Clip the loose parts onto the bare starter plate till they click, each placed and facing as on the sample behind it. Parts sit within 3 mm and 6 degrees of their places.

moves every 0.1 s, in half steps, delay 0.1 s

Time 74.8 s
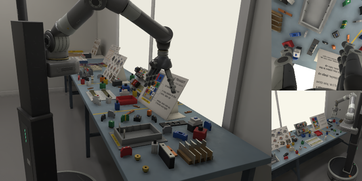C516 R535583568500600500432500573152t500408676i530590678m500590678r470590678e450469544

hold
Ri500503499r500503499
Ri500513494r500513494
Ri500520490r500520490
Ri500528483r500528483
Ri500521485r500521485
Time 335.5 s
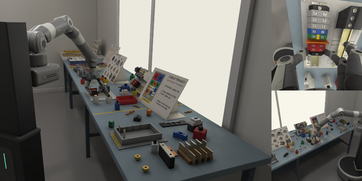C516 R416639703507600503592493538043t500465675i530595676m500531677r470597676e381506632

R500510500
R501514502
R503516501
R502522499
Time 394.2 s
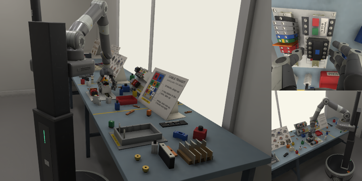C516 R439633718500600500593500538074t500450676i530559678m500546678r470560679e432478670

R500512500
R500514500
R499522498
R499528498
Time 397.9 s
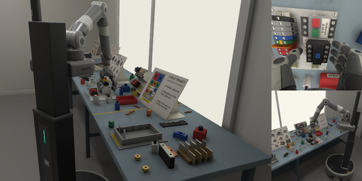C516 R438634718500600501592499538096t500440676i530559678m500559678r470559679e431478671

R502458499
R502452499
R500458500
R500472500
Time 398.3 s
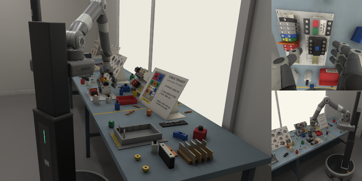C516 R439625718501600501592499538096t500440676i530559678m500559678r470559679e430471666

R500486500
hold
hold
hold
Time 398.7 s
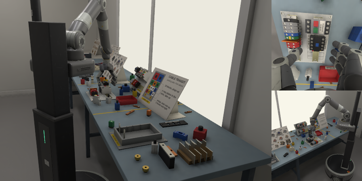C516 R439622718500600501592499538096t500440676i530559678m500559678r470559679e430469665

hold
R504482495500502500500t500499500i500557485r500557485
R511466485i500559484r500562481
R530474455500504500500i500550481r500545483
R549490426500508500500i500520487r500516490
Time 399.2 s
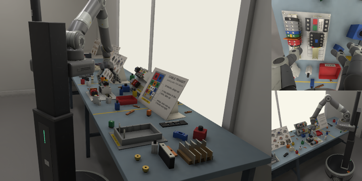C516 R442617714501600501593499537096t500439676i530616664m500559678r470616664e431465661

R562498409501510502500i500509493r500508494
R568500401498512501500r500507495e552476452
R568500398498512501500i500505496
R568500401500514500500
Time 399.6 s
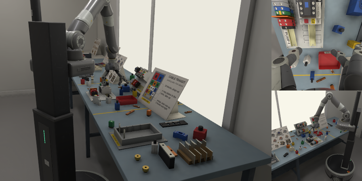C516 R456617692500600501596500528097t500439676i530623658m500559678r470624657e442459651

R566502402500516500500i500501498
R566500402498516501500
R568500401498516501500
R568500401500516500500i500501500
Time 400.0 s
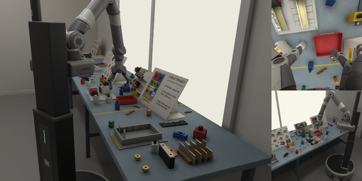C516 R471617670500600501599500517097t500439676i530624657m500559678r470625657e452456639

R567500399499518498500i500500501
R568500401497520499500i500500501
R566502402498520501500
R568502401500518500500
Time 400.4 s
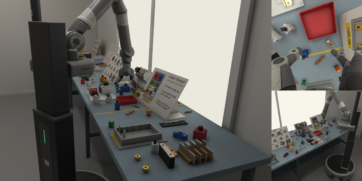C516 R486617648500600501600500502097t500439676i530624658m500559678r470625657e462455625

R567500399500518500500i500501499
R566500402500520500500
R566500402497520499500
R568500401497520499500
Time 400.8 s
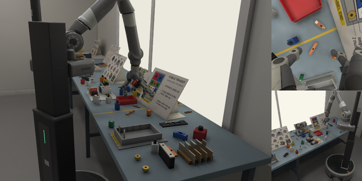C516 R501618625500600501599500487097t500439676i530623658m500559678r470625657e470456609

R568500401500520500500e527512426
R568500401500520500500e524514425
R567500399499520498500e520516433
R566500402499518498500
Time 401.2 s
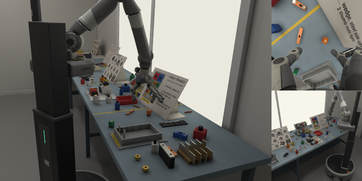C516 R516618603500600501596501472097t500439676i530623658m500559678r470625657e475459593

R566500402500518500500
R568500401500518500500
R568500401499518498500
R566500402499516498500
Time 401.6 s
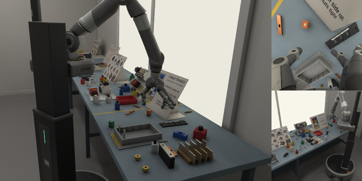C516 R531618581499600501591501459097t500439676i530623658m500559678r470625657e479465580

R566500402499516498500
R568500401499516498500
R568500401499514498500
R566502402500512500500e518548449
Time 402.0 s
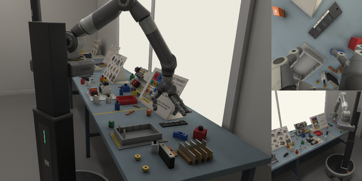C516 R546618558499600501586501448097t500439676i530623658m500559678r470625657e484473569

R566504402500512500500e519556450
R564512406499512498500e521562457
R550538427499508498500
R532562451499506498500
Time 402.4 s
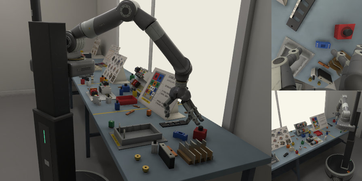C516 R560624537499600501581502441097t500439676i530623658m500559678r470625657e489488559

R516562477
R504544495
R499520503
R498506504
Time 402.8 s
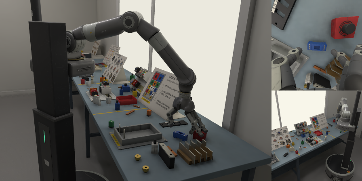C516 R562632535499600501580501440097t500439676i530623658m500559678r470625657e492497557

hold
R500500500
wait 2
R502518499499502498500
R504534499499504498500
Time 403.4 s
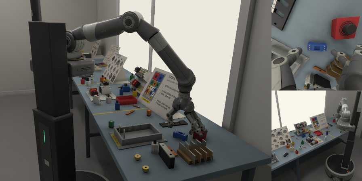C516 R562632535500600500580500440097t500439676i530623658m500559678r470625657e492498557

R504540499
R503534501
R500520500
hold
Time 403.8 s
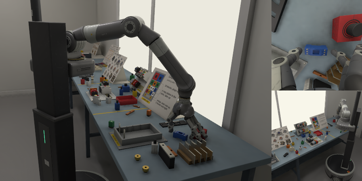C516 R563640535500600500579500439097t500439676i530623658m500559678r470625657e494504557

hold
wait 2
Rt500508500m500491501
Rt500512500m500487501
Rm500488500
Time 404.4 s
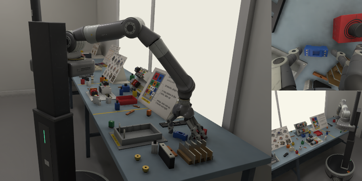C516 R563640535500600500579500439090t500442676i530623658m500555678r470625657e494504557

Rt500507500m500495500
Rm500495500
Rt500499500m500498500
Rt500514498i500499500m500477496r500498502
Rt500529494i500496503m500457487r500494505
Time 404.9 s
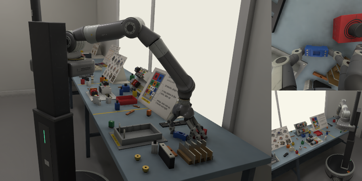C516 R563640535500600500579500439074t500449676i530623659m500546678r470625657e494504557

Rt500540489i500493506m500445478r500492507
Rt500535491i500493505m500451482r500492506
Rt500532493i500495504m500454485r500492506
Rt500527495i500495503m500460488r500492506
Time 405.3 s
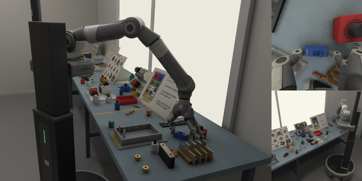C516 R563640535500600500579499439069t500452675i530613667m500544678r470618663e494504557

Rt500524496i500494504m500464490r500492506
Rt500522497m500467492r500492506
Rt500521497i500494503m500469493r500492505
R497490499t500520497m500470493r500492505
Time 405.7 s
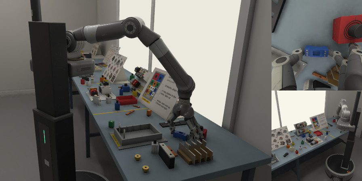C516 R563640536500600499580499440069t500451676i530607671m500544678r470612668e494503558

R499472498i500496502r500492505
R498444501i500495503r500492505
R493416507500500500500i500494503m500471493
R479404526500498500500
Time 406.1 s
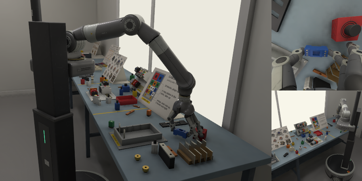C516 R562632536500600500580500440070t500451676i530600674m500544678r470602674e491494559

R464412554500494500500
R451436577501490502500i500498501
R439464592501488502500e470428537
R434486598499486503500e474442540
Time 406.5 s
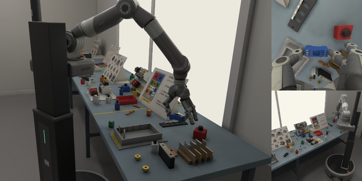C516 R554615549501600500583499444070t500451676i530596676m500544678r470600675e484474566

R432496599499486503500
R435500603501486502500
R433500601501484502500
R432498599501482502500
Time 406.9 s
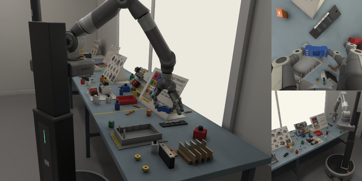C516 R539614571501600500589499454070t500451676i530595676m500544678r470600675e479464577

R431498598501482502500
R432498599500482500500
R432500599500482500500
R434500598501482502500
